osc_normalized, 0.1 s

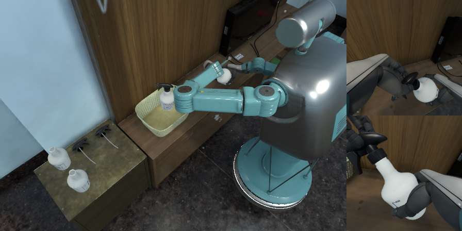R 535 -60 89, 16 52 -84, 98 -21 6, 62, tips 14 7 124, 20 84 125, 4 85 125. L 544 28 211, -9 -63 -77, -99 0 12, 19, tips 16 -27 124, 21 -63 126, 4 -59 126. Base. Camera -46 901 1225, 42 -39 -82, -67 -74 1

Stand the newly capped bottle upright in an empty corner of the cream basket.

[-0.006, 0.000, 0.000, 0.004, 0.044, 0.044, 0.02, 0.000, 0.000, 0.000, 0.000, 0.000, 0.000, 0.000, 0.000, 0.000, 0.001, -0.005, 0.003, -0.021, -0.195, -0.249, 0.93, 0.003, -0.047, -0.004, 0.000, 0.034, -0.004, 0.000, -0.015, 0.001, 0.000, 0.000, 0.000]
